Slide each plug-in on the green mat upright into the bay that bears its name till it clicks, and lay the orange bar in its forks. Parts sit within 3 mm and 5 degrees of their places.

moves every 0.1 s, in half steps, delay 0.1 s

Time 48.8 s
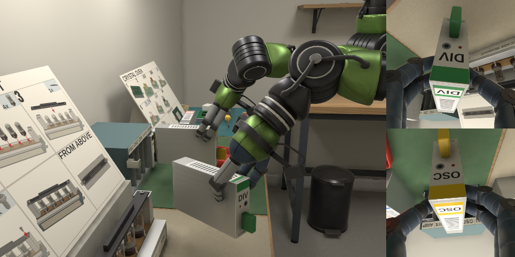C518 R505570452450586508481498402028t500476645i512521646m488521646e611521461 L514568375468590531429500429028t500522644i512477646m488477647e623513336

R483538481 L498484415501464503500
L500486429501472503500
L502490454500482500500
L504494478
Lt500466483m500530486
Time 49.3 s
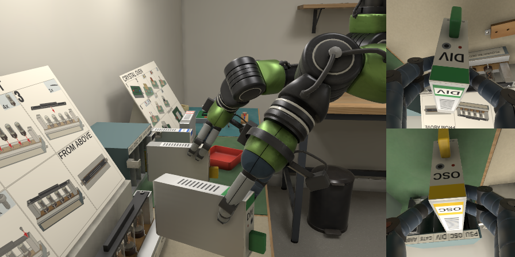C518 R501578447449586506484497401028t500476645i512521646m488521646e606521459 L513566357461589523449500414028t500522644i512477646m488477647e628512343

hold
hold
L502496501501500503500
hold
R504498502
R503496504
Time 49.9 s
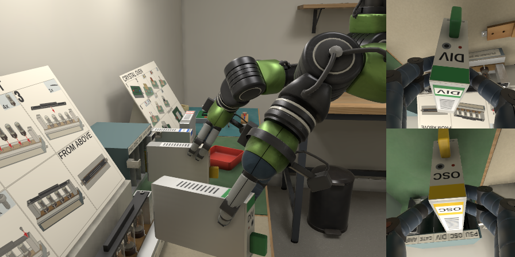C518 R501578447449586506484497401028t500476645i512521646m488521646e606521459 L512566356461590522450500413028t500522645i512477646m488477647e628512343

hold
R504496502
hold
hold
R496508503504500502500
R491516505504500500500
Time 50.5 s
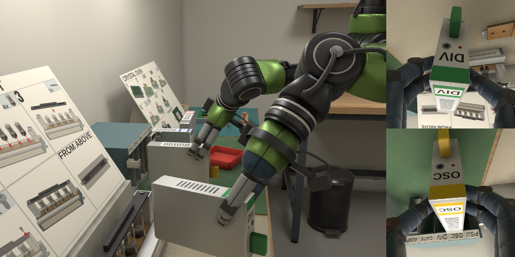C518 R501578447449586506484497401028t500476645i512521646m488521646e606521459 L512566356461589522450500413028t500522645i512477646m488477647e628512343

R484518506504500500500
R480512504503500499500
R480506504
R479500503
R478496505
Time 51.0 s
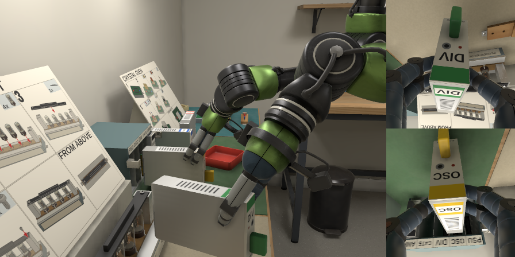C518 R497582448450586508484500401028t500476645i512521646m488521646e602521457 L512566356461589522450500413028t500522645i512477646m488477647e628512343

R478496505
R473496505
R471496504
R462496506
R447496508t500535481m500472488
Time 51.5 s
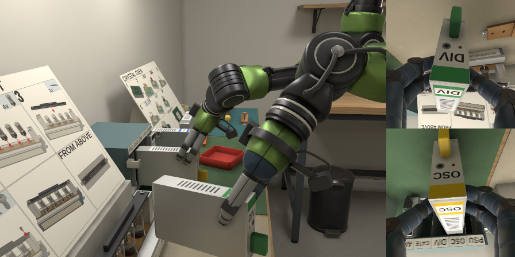C518 R493582449451587508484500401028t500476645i512521646m488521646e598520456 L513565356461589522450500413028t500522645i512477646m488477647e628512343

R426496512 L496500503
R405496515
R392496518 Li500531486m500531485
R398496520t500531484i500468487
R419496517
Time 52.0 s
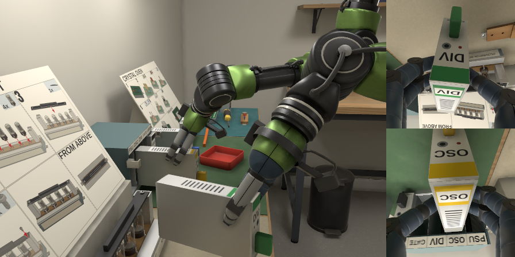C518 R485582450451587508484500401028t500480642i512526646m488525646e589519453 L514565356461589522450500413028t500522645i512477646m488477647e628512343

hold
hold
hold
R467494513
R470494512
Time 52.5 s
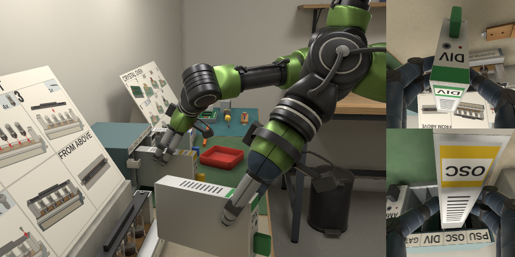C518 R479582450451587507485500401028t500481641i512528647m488525646e583518452 L514565356461589522450500413028t500522645i512477646m488477647e628512343

R487494509502502505500
R506494507
R525494503
R543496498 Lt500467484
R558498494
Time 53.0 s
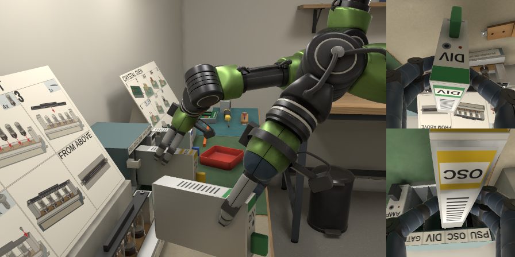C518 R480582451449586508484500401028t500481642i512527647m488525647e587518453 L512566356461589522450500413028t500522645i512477646m488477647e628512343

R564496490
R565494489
R562496490
R560498490
R554498494
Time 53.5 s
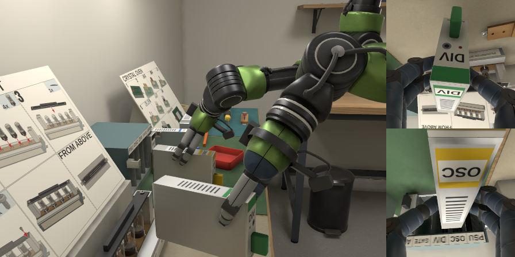C518 R492582449449586509484500401028t500480642i512526647m488524647e598520456 L513565356461589522450500413028t500522645i512477646m488477647e628512343

R537498496
R521498499
hold
hold
hold
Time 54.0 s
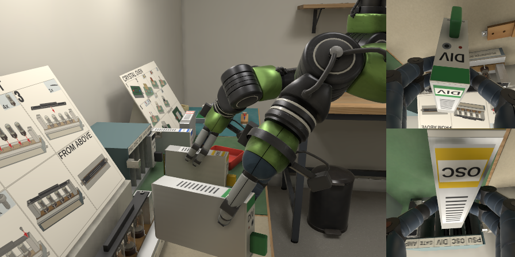C518 R499582448449586509484500401028t500480642i512526647m488524647e604521458 L513566356461589522450500413028t500522645i512477646m488477647e628512343

R488500501498494499500
R476504504497488496500
R466508506495486496500
R467512504495486496500
R474514503496488498500
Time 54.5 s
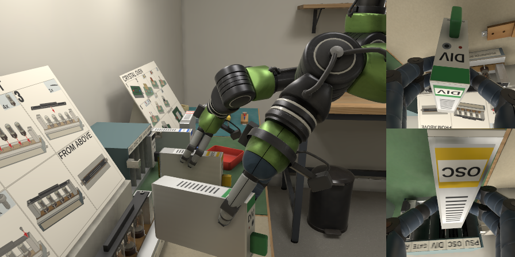C518 R495583448451587504490499400028t500480642i512526647m488524647e602521457 L513566356461589522450500413028t500522645i512477646m488477647e628512343

R483512503498492499500
R493510501498496499500
R499506502
R502504501
hold
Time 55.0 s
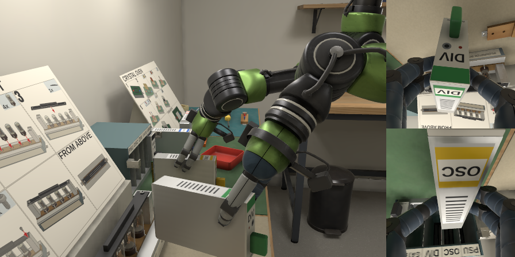C518 R491586449452587500495497400028t500480642i512526647m488524647e599520456 L513566356461589522450500413028t500522645i512477646m488477647e628512343

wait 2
R503502499t500516494i500482495m500484495
Rt500499500i500499500m500499500
Rt500499500i500501500m500501500 Lm500532484
Rt500498500i500503500m500503500
Rt500498500i500504500m500504500
R502500501t500491501i500507500m500509500
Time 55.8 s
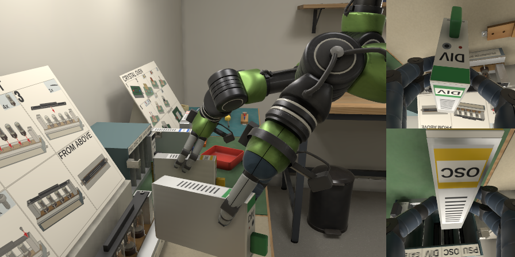C518 R492586449451587500495497400033t500477642i512529647m488526647e598520456 L513566356461589522450500413028t500523645i512477646m488477646e628512343

Rt500487502
Rt500489503
Rt500494502m500502500
hold
Ri500500499
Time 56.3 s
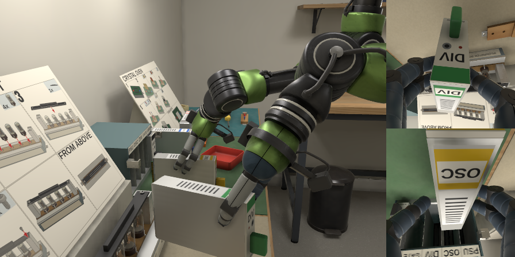C518 R491586449452588500495497400054t500464645i512535647m488535647e598520456 L513566356461589522450500413028t500523645i512477646m488477646e628512343

hold
R507498499
R512498497500502500500
R525498494501504498500
R539496492502508496500
R552494489502512496500
R557492487502514496500
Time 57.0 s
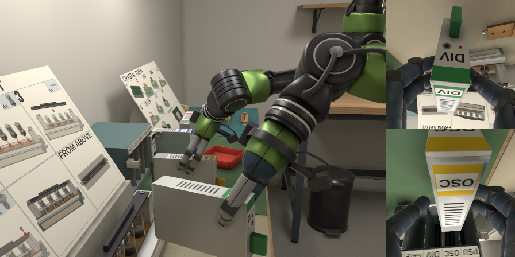C518 R495586448453588502492498400053t500464645i512535646m488535647e600521457 L513566356461589522450500413028t500523645i512477646m488477646e628512343

R556494489502512496500
R547496489502510496500 Lt500467485
R535498492502508496500
R520498496
hold
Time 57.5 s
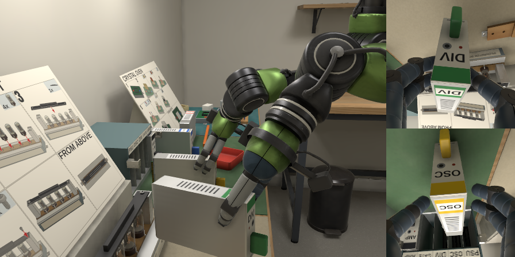C518 R506585445455589507484500401053t500464645i512535646m488535647e606521458 L513566356461589522450500413028t500523645i512478646m488478646e628512343

hold
hold
hold
R497510501t500504500i500496500m500496500
R492518503t500505500i500495500m500495500
R492520503t500505500m500495500
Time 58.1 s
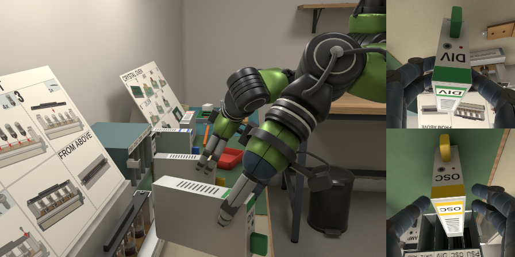C518 R506586445456589508483500401052t500465645i512534646m488534647e605521458 L513566356461589522450500413028t500523645i512478646m488478646e628512343

R495512502t500505500i500495500m500494500
Rt500505500i500495500m500494500
R502500501499500502500t500505500m500494500
Rt500505500i500496500m500494500
Rt500505500i500496500m500494500
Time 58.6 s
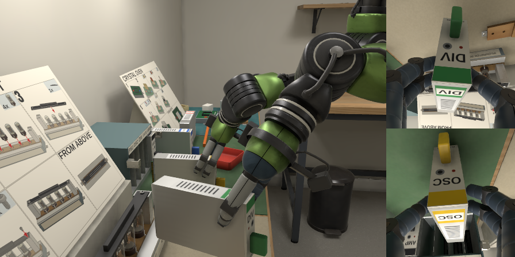C518 R505588445456589508483500401037t500473645i512527646m488526647e604521458 L513566356461589522450500413028t500523645i512478646m488478646e628512343

Rt500499500i500496500m500494500
R502500501t500499500i500496501m500499500
Ri500499500
Rt500516495i500492497m500488496
Rt500530487i500481492m500477491
Rt500538480i500472488m500469486
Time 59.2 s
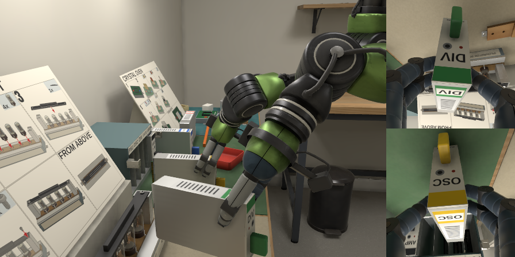C518 R505588445455589507483499401032t500474645i512523647m488523647e604521458 L513566356461589522450500413028t500523645i512478646m488478646e628512343

Rt500536481
R502496501t500534482m500469486
R499484502501500503500
R492472503500500504500
R485464504499500511500
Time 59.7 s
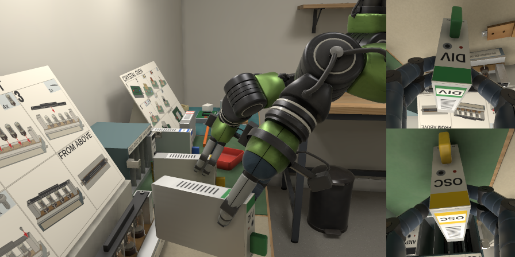C518 R504588446455589507483499401028t500477644i512522646m488522647e604521458 L513566356461589522450500413028t500523645i512478646m488478646e628512343

R480466506499498513500
R485474504499498511500
R495484502501500507500
R500492500
hold
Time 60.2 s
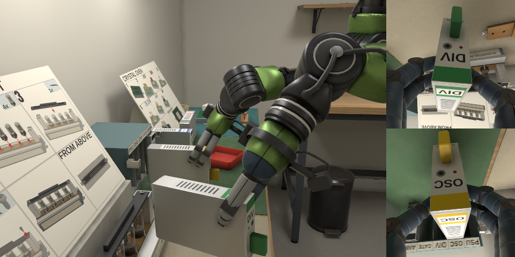C518 R501582446449586507484498401028t500477644i512522646m488522647e605521458 L513566356461589522450500413028t500523645i512478646m488478646e628512343

hold
R495504502499498502500
R488510503497498501500
R483510503
R483506503
R480500504
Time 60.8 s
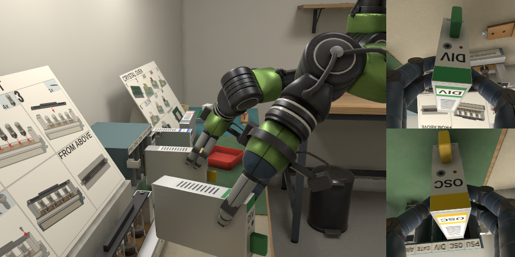C518 R499584447449586506484497401028t500477644i512522646m488522647e603521458 L513566356461589522450500413028t500523645i512478646m488478646e628512343

R479498503
R478496505
R478496505
R473496505
R471496504
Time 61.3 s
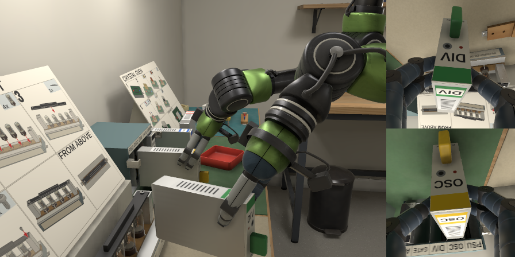C518 R494585448449586505484497401028t500477644i512522646m488522647e599520456 L513566356461589522450500413028t500523645i512478646m488478646e628512343

R468498507
R461496508
R454496509
R443496509
R438496510
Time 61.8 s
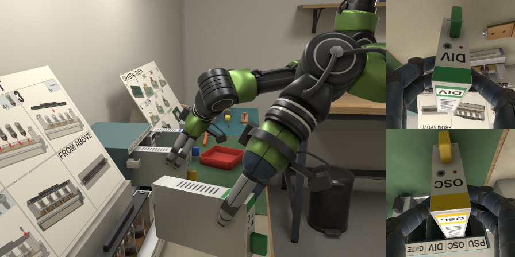C518 R485585449449586505484497401028t500477644i512522646m488522647e592519454 L513566356461589522450500413028t500523645i512478646m488478646e628512343

R440496509t500533483m500468485
R461496508
R482496505
R499496502
hold
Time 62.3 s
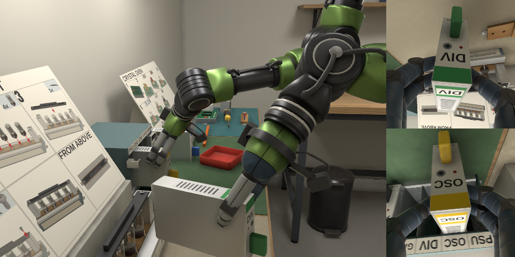C518 R474585451450586505484497401028t500477644i512522646m488522647e581517452 L512566356461589522450500413028t500523645i512478646m488478646e628512343

hold
R502498501t500526489i500479492m500475490
Rt500509497i500492498m500491497
R502498501t500499500i500501500m500501500
Rt500498500i500502500m500502500
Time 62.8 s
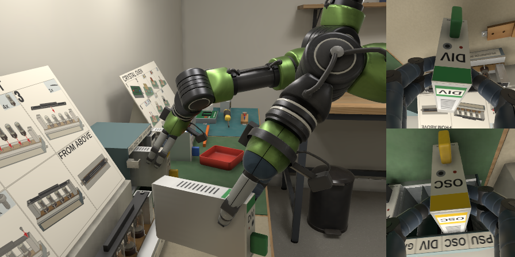C518 R474585451449586505484497401029t500477644i512523646m488523647e581517452 L513566356461589522450500413028t500523645i512478646m488478646e628512343

Rt500497500i500503500m500503500
R504498500i500503500m500503500
Rt500498500 Li500529487m500532483
Ri500502500m500504500
Ri500502500
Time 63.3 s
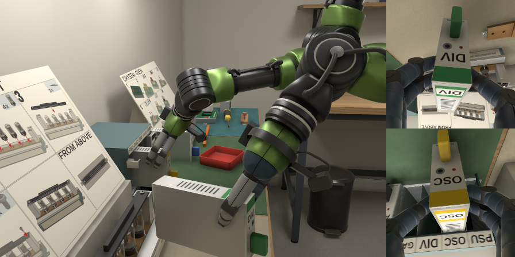C518 R474584451449586506484497401037t500473644i512526646m488527647e581517452 L513566356461589522450500413028t500523645i512478646m488478646e628512343

R509498500t500498501
R519498498m500500499
R543494494
R564494490
R578494495501500498500
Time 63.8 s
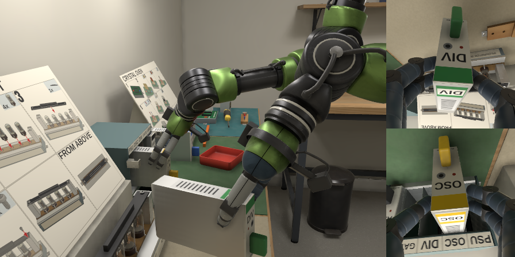C518 R477584450449586506484497401041t500470645i512528646m488529647e584518453 L512566356461589522450500413028t500524645i512478646m488478646e628512343

R574498502
R553504514502500496500
R529512527501502494500
R509514533501502494500
R495514533503502495500
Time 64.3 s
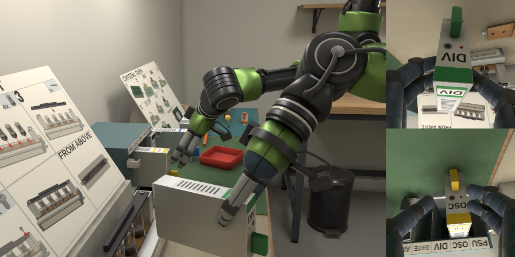C518 R490584451451587506484498401041t500470645i512528646m488529646e596520456 L513565356461589522450500413028t500524645i512478646m488478646e628512343

R477508525
R458502518
R446498512
R439498511
R438498510
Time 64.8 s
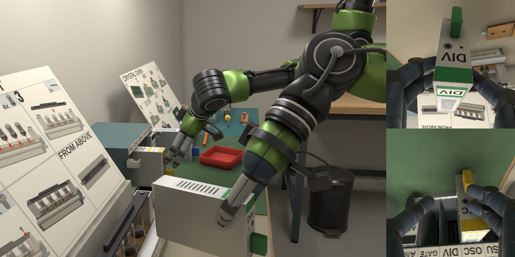C518 R484587457453588508483500401041t500470645i512528646m488528646e590519455 L513566356461589522450500413028t500524645i512478646m488478646e628512343

R440498509m500501501
R449498509
R462498506
R469498505
R471498506
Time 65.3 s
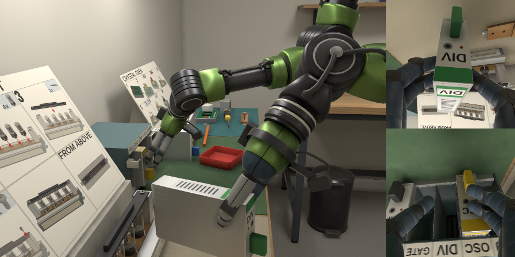C518 R472587459453588508484500401041t500470645i512528646m488529646e578516453 L513566356461589522450500413028t500524645i512478646m488478646e628512343

R468496507
R466496506499502502500m500502501
hold
hold
R476496504m500502502
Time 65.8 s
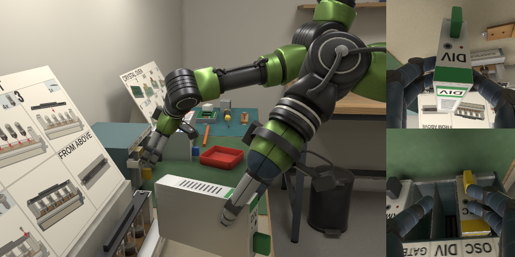C518 R470587459454589507485500401041t500470645i512528646m488529646e574514453 L514565356461589522450500413028t500524645i512478646m488478646e628512343

Rm500502503
hold
hold
Rm500502503 Li500528489m500531484
R480496504t500495500i500505500m500507503
R501488503t500487500i500514500m500518502
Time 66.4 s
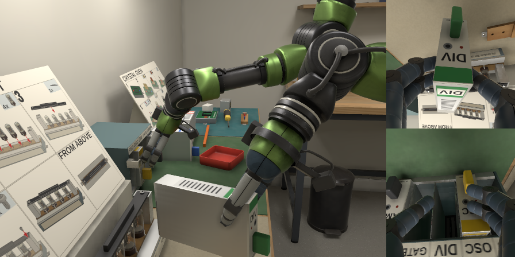C518 R470587459454589506486500401041t500470645i512528646m488529646e574514453 L514565356461589522450500413028t500524645i512478646m488478646e628512343

R528478506t500486500m500522501
R555462524t500490500i500510500m500522500
R579452548m500512499
R581448578501502503500m500498499
R571452598m500493499
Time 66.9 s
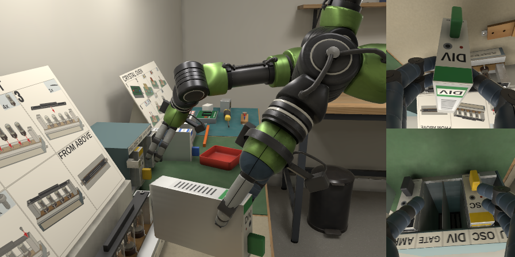C518 R476582463453588507484499401073t500456645i512542646m488550648e584518455 L512566356461589522450500413028t500524645i512478646m488478646e628512343

R560468612
R551480617m500496500
R547492615502500501500
R546496608
R542498593502498501500
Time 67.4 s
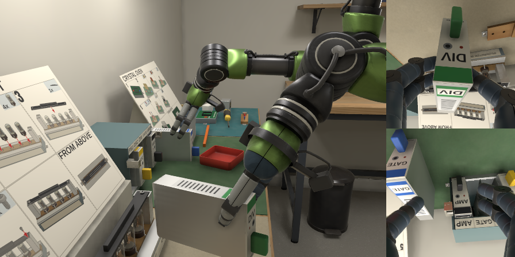C518 R490575486452588507484499401070t500456645i512542646m488543647e599521460 L513565356461589522450500413028t500524645i512478646m488478646e628512343

R538498575
R524498547501500503500
hold
hold
hold
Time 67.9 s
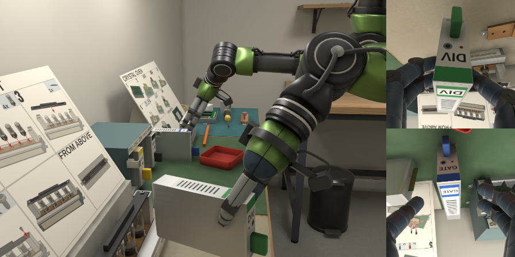C518 R496575501452587507485499401070t500456645i512542646m488543647e605521460 L513565356461589522450500413028t500524645i512478646m488478646e628512343

hold
hold
R490520502t500504500i500496500m500496500
R480542504501500498500t500505500i500495500m500495500
R471556504t500505500
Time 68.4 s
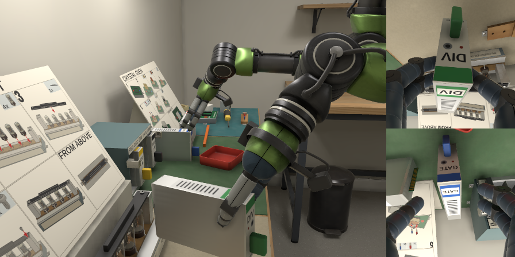C518 R496575501451587507484500401069t500457645i512542646m488543647e604521460 L513566356461589522450500413028t500524645i512478646m488478646e628512343

R471554504t500505500i500495500m500495500
R476548504t500505500i500495500m500495500
R481538502t500505500i500495500m500495500
R491522500t500505500i500495500m500495500
R498508499t500505500i500495500m500495500
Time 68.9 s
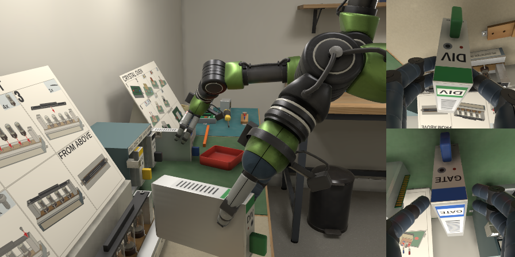C518 R490587502452588507485500401054t500464645i512535646m488535647e596520462 L512566356461589522450500413028t500524645i512478646m488478646e628512343

R503502499t500505500i500495500m500495500
Rt500505500i500495500m500495500
Rt500505500i500495500m500494500
Rt500505500i500495500m500494500
Rt500505500i500495500m500494500
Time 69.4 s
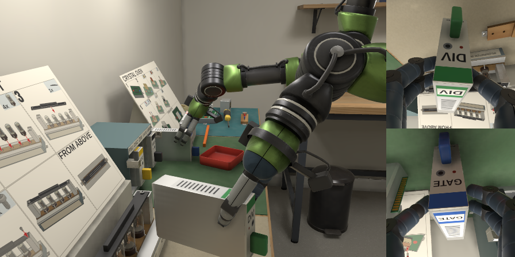C518 R489588502452588508485500401040t500471645i512528646m488528647e595520462 L513566356461589522450500413028t500524645i512478646m488478646e628512343

Rt500505500i500496500m500494500
Rt500499500i500496500m500494500
Rt500507498i500496499m500494498
Rt500521492i500485495m500484494
Rt500534483i500476490m500475489
R502498501t500536480i500473488m500471487
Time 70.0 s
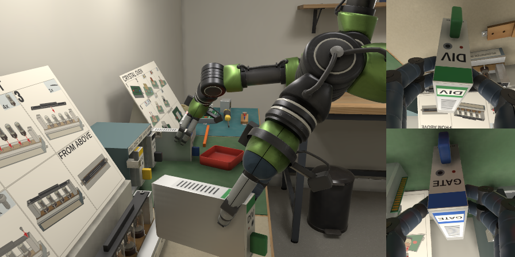C518 R489589502452588507485500401030t500475645i512523646m488523647e595520462 L513566356461589522450500413028t500524645i512478646m488478646e628512343

R504492500t500535481i500472488
R512470497t500534482m500470487
R528446493
R560434486
R591434476
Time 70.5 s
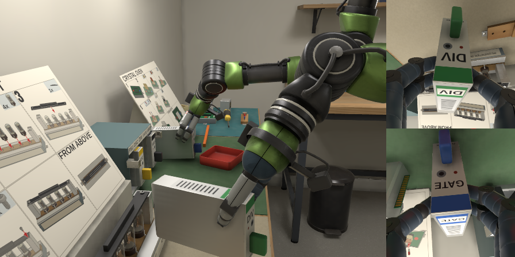C518 R491585501453588507484500401028t500478644i512523646m488523647e598520461 L512566356461589522450500413028t500524645i512478646m488478646e628512343

R616454464
R624470452
R617486435500500504500
R598492418
R553494397498502508500
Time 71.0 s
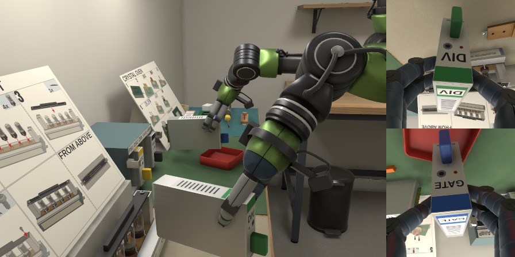C518 R514576493452588508484500401028t500478644i512523646m488523647e622520457 L513565356461589522450500413028t500524645i512478646m488478646e628512343

R505494385498502508500
R456496391498502510500
R429504407
R422518435497500505500
R435530460497500505500
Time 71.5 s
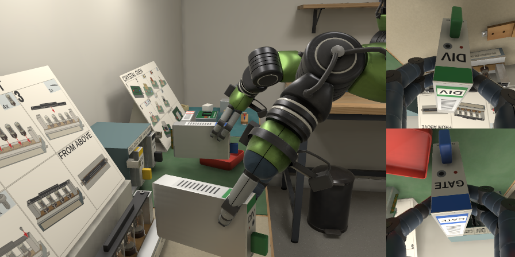C518 R514575471448585508483499401028t500478644i512523646m488523647e625519462 L513565356461589522450500413028t500524645i512478646m488478646e628512343

R462526482498500504500
R485512495t500533483m500469486
R498500499
hold
hold
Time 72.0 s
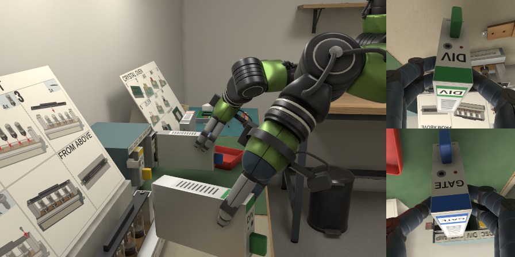C518 R505580466447584508483498402028t500478644i512523646m488523647e616521461 L513566356461589522450500413028t500524645i512478646m488478646e628512343

hold
hold
hold
R503498499
Lt500465483
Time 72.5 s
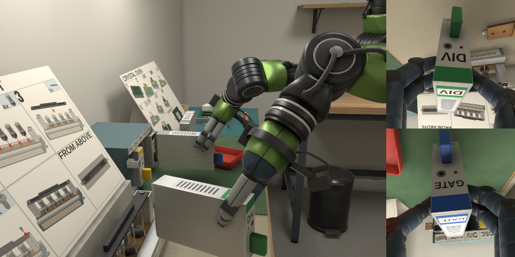C518 R505580466447584507483498402028t500478644i512523646m488523647e616521461 L513566356461589522450500413028t500524645i512478646m488478646e628512343

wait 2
R494510504499496502500
R485522508499492502500
R478524509
R474516508
R473506505
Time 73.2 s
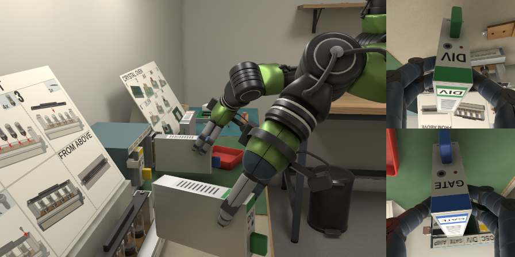C518 R503583467446584505486497401028t500478644i512523646m488523647e614521460 L513566356461589522450500413028t500524645i512478646m488478646e628512343

R476500504
R476498504
R476496504
R476498504
R471496504
